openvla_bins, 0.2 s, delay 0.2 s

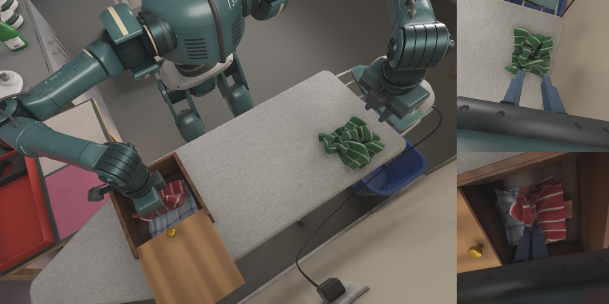R -174 127 616, 9 50 86, -50 -73 47, 2. L 339 -94 563, 27 30 92, 52 76 -40, 30. Base. Camera 813, -6 -44 -90

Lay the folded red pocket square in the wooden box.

132 137 132 121 131 127 6 128 128 128 128 128 128 69 128 128 128
